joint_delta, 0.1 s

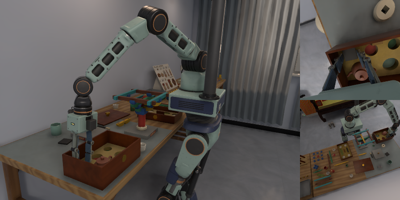R joints -75 58 -19 83 28 39 44, 290 536 850, 1 8 -100, 1 -100 -8, 52. Torso joints 428. Base. Camera -245 1054 1273, 43 -87 -25, -89 -45 3

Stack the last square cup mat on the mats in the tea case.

R493467490508489525508500 B500500500
